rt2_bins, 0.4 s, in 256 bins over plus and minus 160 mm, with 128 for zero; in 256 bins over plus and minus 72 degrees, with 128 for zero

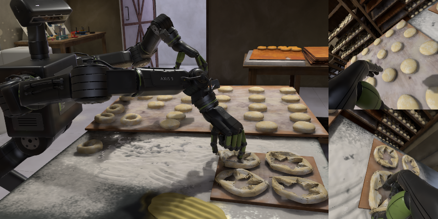R 652 -218 25, -4 2 -100, 89 -46 -4, 39, tips 15 10 124, 15 83 126, 6 43 74, -10 40 66, -21 39 60. L 531 184 165, 0 0 -100, -100 0 0, 96, tips 15 12 123, 21 -106 124, 4 -106 125, -13 -107 122, -28 -104 102. Base. Camera 582 -1096 439, -11 95 -31, 99 11 -4

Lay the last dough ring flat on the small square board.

0 137 130 128 128 128 128 153 128 128 128 128 128 128 128 128 128 128 128 128 128 128 128 128 128 128 128 128 128 0 128 128 128 128 128 128 128 128 128 128 128 128 128 128 128 128 128 128
